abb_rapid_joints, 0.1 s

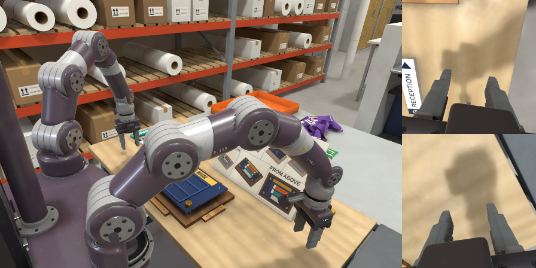R joints 23 45 19 69 1 47 1, 514 -376 103, -1 1 -100, -41 -91 -1, 50. L joints 34 22 31 99 1 28 -134, 369 393 103, 1 0 -100, -99 16 -1, 50. Torso joints 732. Base. Camera -77 -593 714, 58 67 -47, 76 -65 2
T_ROB_R: MoveAbsJ [22.7,44.7,19.1,69.2,0.5,47.4,0.9], vmax, fine, tool0;
T_ROB_R: g_MoveTo 49.6;
T_ROB_L: MoveAbsJ [33.9,22.3,30.8,98.8,0.9,27.5,-133.8], vmax, fine, tool0;
T_ROB_L: g_MoveTo 50.1;
Set_torso [731.7];
Set_base [0.0,0.0,0.0];

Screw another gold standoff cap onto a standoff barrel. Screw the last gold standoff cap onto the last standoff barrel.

T_ROB_R: MoveAbsJ [24.4,48.3,17.0,64.8,0.2,50.0,-9.6], vmax, fine, tool0;
T_ROB_L: MoveAbsJ [33.9,22.3,30.8,98.8,0.9,27.5,-133.7], vmax, fine, tool0;
